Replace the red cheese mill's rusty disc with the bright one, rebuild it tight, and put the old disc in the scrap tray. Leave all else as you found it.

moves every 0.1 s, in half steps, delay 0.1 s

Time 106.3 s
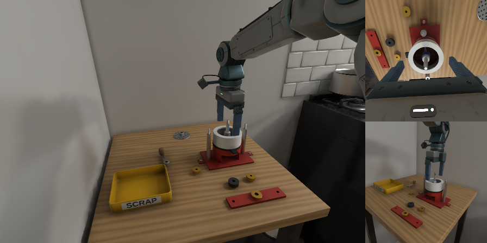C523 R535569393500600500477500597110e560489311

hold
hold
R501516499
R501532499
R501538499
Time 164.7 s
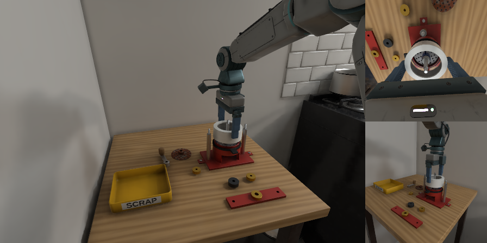C523 R535572393500600500477500597096e562486314

R499516499
R500520500
R500520500
R500516500
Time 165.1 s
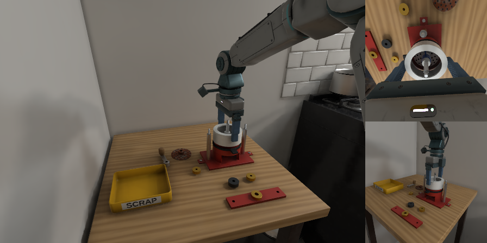C523 R535575393500600500477500597096e562487315

R500512500
R500506500
hold
hold
R500504500500500500513
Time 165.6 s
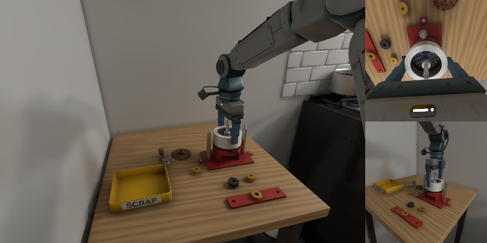C523 R535577393500600500477500597096e562487315

hold
hold
hold
R500488500
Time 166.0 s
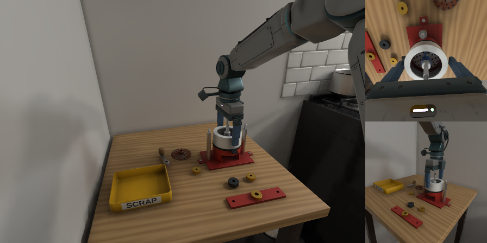C523 R535577393500600500477500597109e562487315

R500468500
R500440500e500486484
R500412500e497480479
R503412487500500500460e498472469
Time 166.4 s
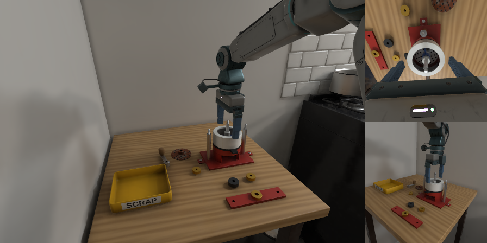C523 R535563393500600500477500597108e562484312

R508430464500500500460
R514460433500500500460
R520484408500500500480
R522506394
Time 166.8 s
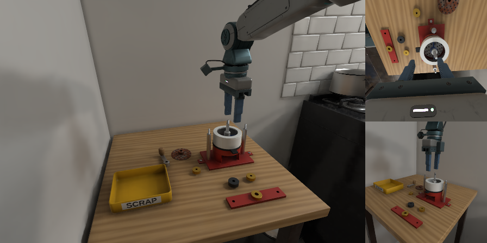C523 R538556381500600501477499597048e562475299

R525524391
R522540397497500500500
R523552402
R519566412
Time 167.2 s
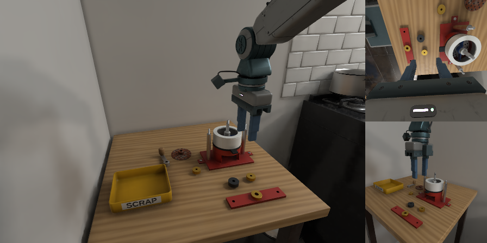C523 R543564360500600500477500597048e560466283

R515580423
R512592438
R510600455
R507590471
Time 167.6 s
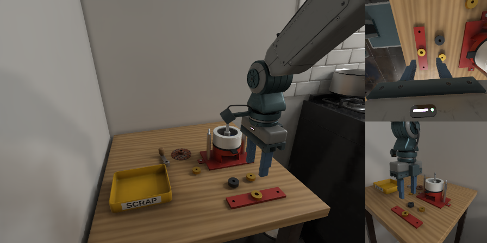C523 R546582347500600500477500597048e561466282

R502568486
R501540496
R500518500
hold
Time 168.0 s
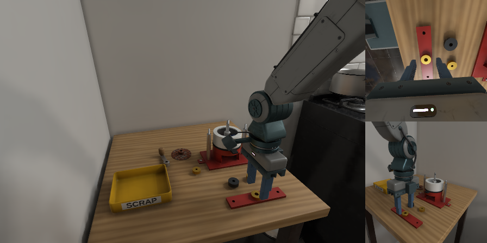C523 R546592345500600500477500597048e563469288

hold
R500514500
R500528500
R500534500
R500526500
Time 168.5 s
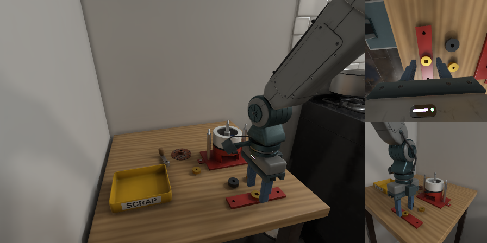C523 R546596345500600500477500597048e564471291

R500516500
R500506500
hold
hold
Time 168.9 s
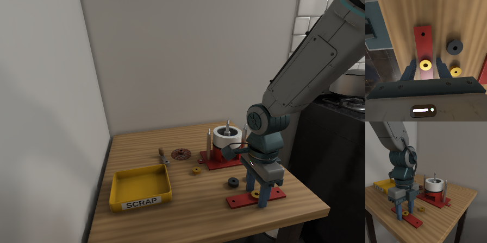C523 R546599345500600500477500597048e564471293

R500500500500502500475
hold
hold
hold
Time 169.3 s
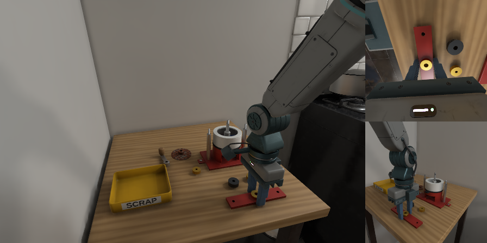C523 R546599345500600500478500598034e564471293

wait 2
R500484500
R500466503e504488474
R498440511
R496422526
R490414545
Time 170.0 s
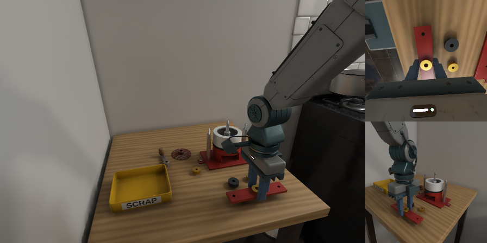C523 R546590347501600500478500598034e564468287

R488418559
R486424570
R483430576
R481436582
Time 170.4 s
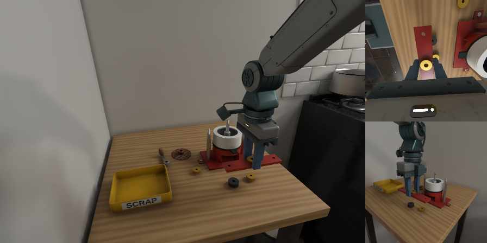C523 R543574359500600500478500597034e563468288

R482440586
R483446589
R480450589
R478458591
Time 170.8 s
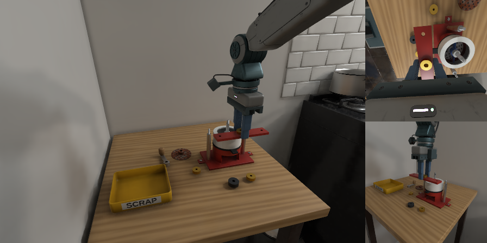C523 R539562376500600499478501597034e563474299

R481468588
R487488566
R491506540
R495508517
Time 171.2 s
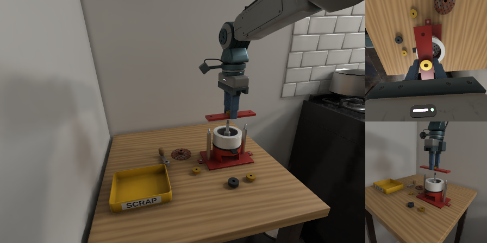C523 R536557392500600499478501597034e561482310

hold
hold
hold
hold
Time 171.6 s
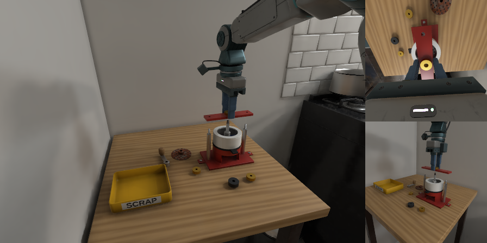C523 R535558393500600500478500598034e561482311

R500506500501500499500
R500514500
R500524500
R500528500
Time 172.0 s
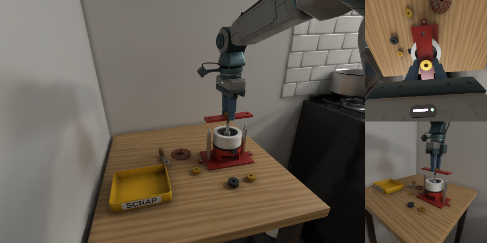C523 R535560393501600500478500598034e561483311

R501524499
R501516499
R500512500
R500512500
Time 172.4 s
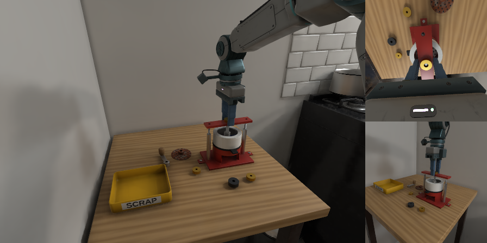C523 R535565393501600500478500598034e561484312

R499514499
R499514499
hold
R500502500
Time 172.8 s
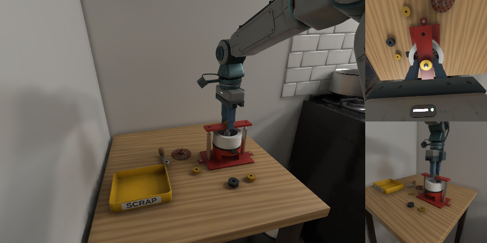C523 R535567393501600500478500598034e561484312

hold
hold
R500510500
R500522500
R500524500
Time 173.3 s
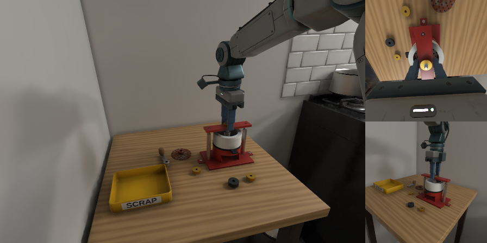C523 R535570393501600500478500598034e561485313

R500514500
hold
R500502500
R500502500500498497500
hold
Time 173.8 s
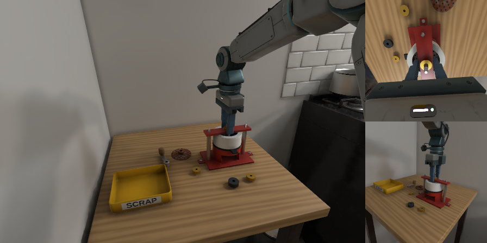C523 R535571393501600500478500598034e561485314

hold
hold
R501502499500500500512
hold
hold
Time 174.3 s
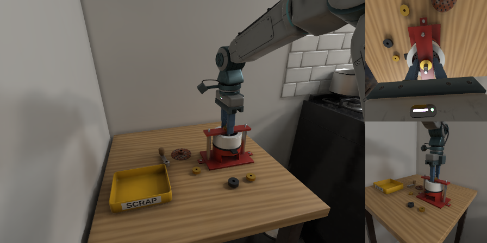C523 R535572393501600500477500597046e562485313

hold
R499496501
R500486500
R500474500e502496494
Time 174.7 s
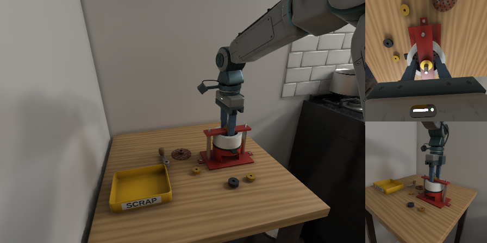C523 R535571393501600500477500597046e561485313

R500452500e501490490
R497436497500500500496e496484486
R476434484e487476478
R454448467
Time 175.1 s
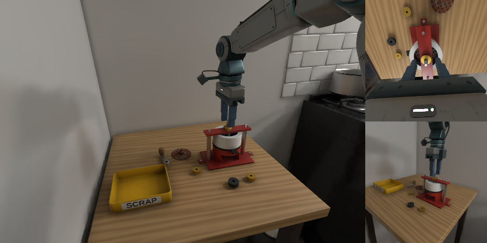C523 R535561393501600500477500597042e561482310

R429474450
R416500441
R416536441
R426566448
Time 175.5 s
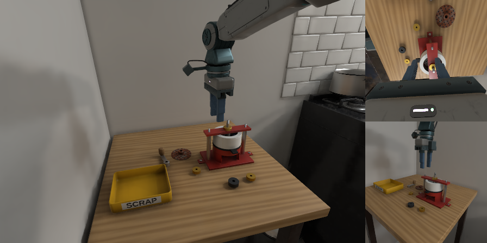C523 R520557382501600500477500597042e555476304

R442590459
R459602471
R473610482
R484608488500498503500
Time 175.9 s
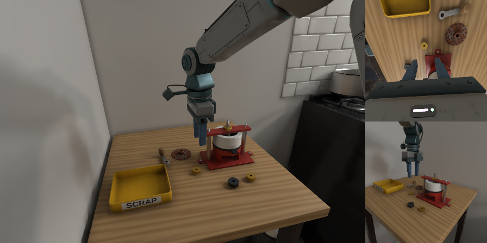C523 R509576375501600500477500597042e551479309

R490586494
R497560497
R499530499
hold
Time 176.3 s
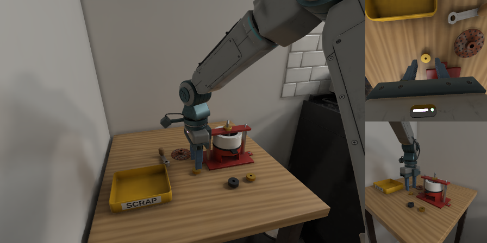C523 R507592373500600500476500597042e550484314

hold
hold
R500512500
R500524500
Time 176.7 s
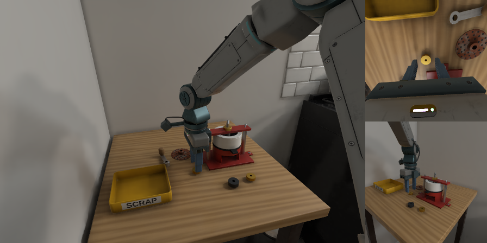C523 R507593373500600500476500597042e550484315

R500528500
R500522500
R501512499
hold
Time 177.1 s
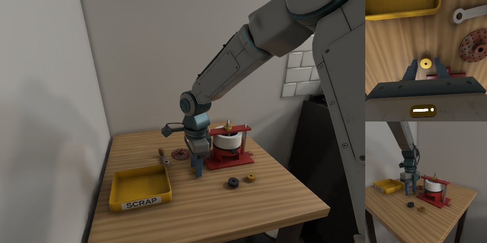C523 R508598373500600500476500597042e550486317

hold
R500500500500500500475
hold
hold
hold
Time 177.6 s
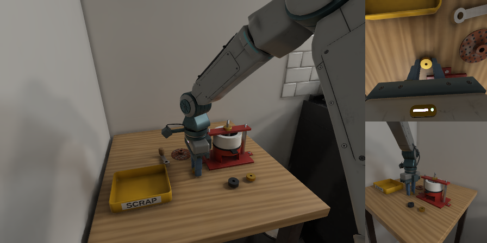C523 R508598373500600500476500597025e550486317

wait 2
R500484500e508498497
R500466500500498500500
R501438501500484500500
R502420504500464500500
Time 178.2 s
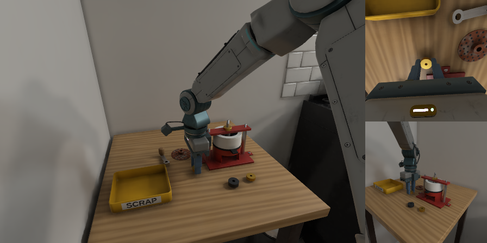C523 R508594373500600500475500597025e552484314

R506406511500442500500
R512404516497428500500
R520406526497422500500
R526414537500420500500
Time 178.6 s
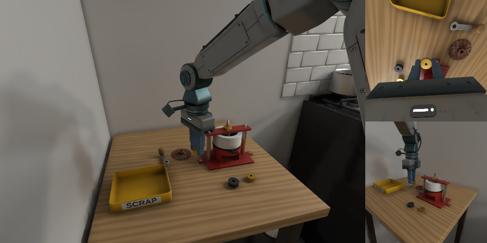C523 R509575376500600500437500578025e557481310

R537434552500418500500
R543456560500422500500
R540484551499434501500
R526500534500450500500
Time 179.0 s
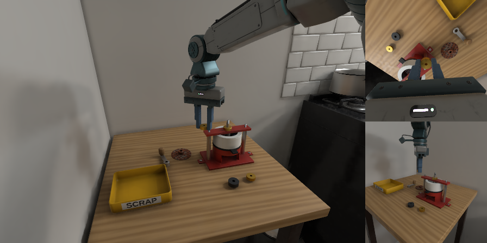C523 R517562386500600500406500533025e563486314

R512506516500472500500
hold
R501500501500498500500
hold
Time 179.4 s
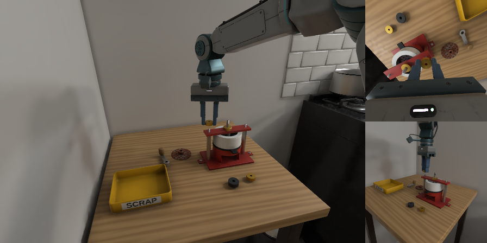C523 R519563389500600500401500516025e564488315

hold
R499506499
R499514499
R500518500
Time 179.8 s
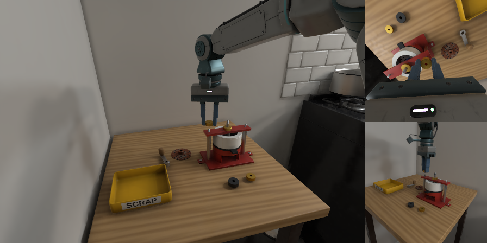C523 R519564389500600500401500516025e564488316

R501518499
R501512499
hold
hold
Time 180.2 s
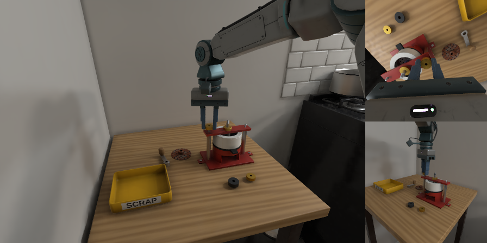C523 R519567389500600500401500516025e564489316

hold
R500506500
R501512501501508499500
R501510501501542499500
R501502501501582499500e484488494
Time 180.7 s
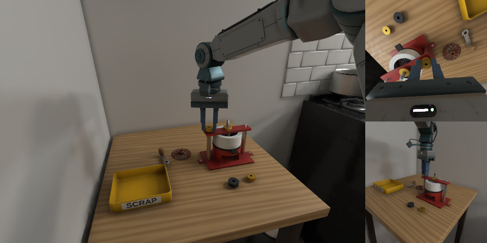C523 R519568389500600500404500527025e564488316

R501502501500610500500
R501502501500620500500
R500502500501622499500
R500502500501622499500
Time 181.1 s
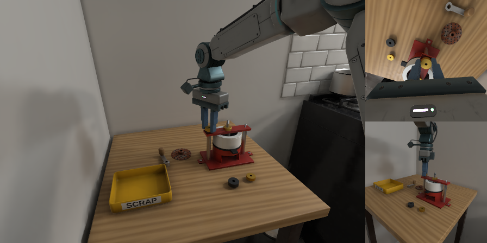C523 R519568389500600500453500588025e558485314

R500502500501620499500
R500502500501620499500
R500502500501622499500
R500500500501622499500e473490492
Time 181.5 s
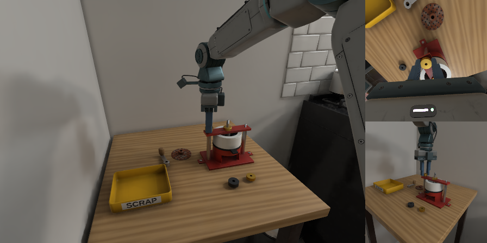C523 R519568389500600500535500594025e551482312

R501500499501622499500
R501500499500622500500
R501500499499622499500
R501500499499620499500
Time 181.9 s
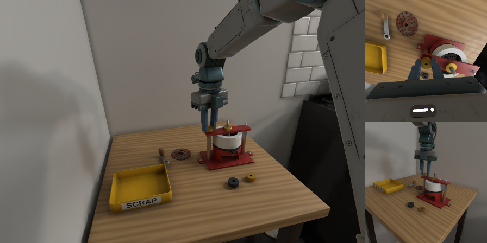C523 R519568390500600500594500534025e545480311

R500498500501620499500
R500498500501622499500
R500498500500622500500
R500498500500622500500
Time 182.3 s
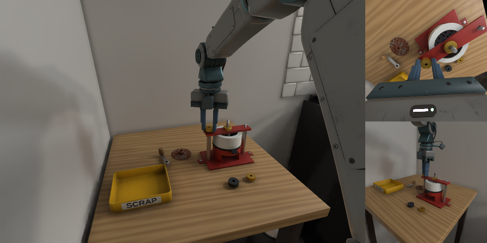C523 R519568390499600500582500442025e539479309

R500498500501622499500
R500498500501622499500e477498496
R500498500500620500500
R500498500500620500500
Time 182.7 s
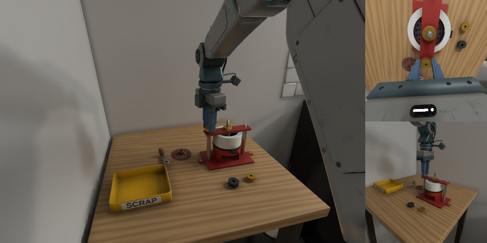C523 R519568389500600500520500402025e534479308

R500498500501622499500
R500498500501622499500
R499498501500616500500
R499498501500604500500
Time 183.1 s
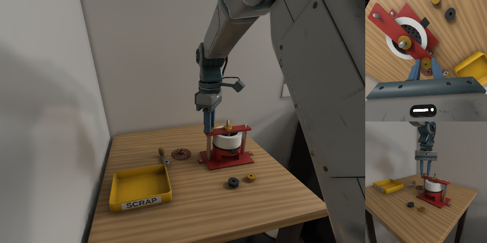C523 R519568389500600500440500420025e528479307

R499498501500568500500
R499498501500528500510
hold
R500500500
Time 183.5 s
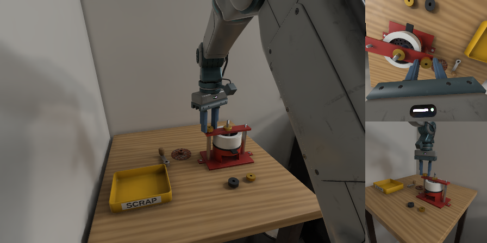C523 R519568390499600500419500442035e526479307

hold
R501502499499492499500
R500500500499452499500
R500500500500408500500
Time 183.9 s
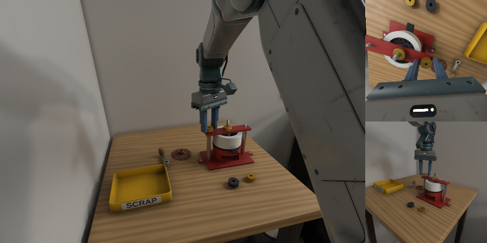C523 R519568390500600500427500432035e526479308

R503498500500384500500
R503498500500380500500
R500498500499380501500e536498505
R500500500499380501500
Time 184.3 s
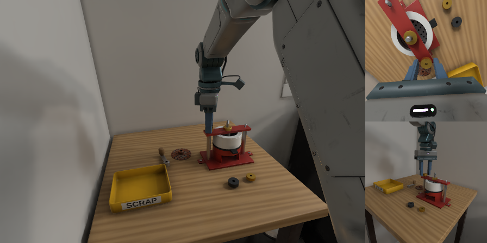C523 R519568389500600500501500400035e532479308

R500500500500378500500
R500500500500378500500
R500498500499378501500
R500500500499380501500
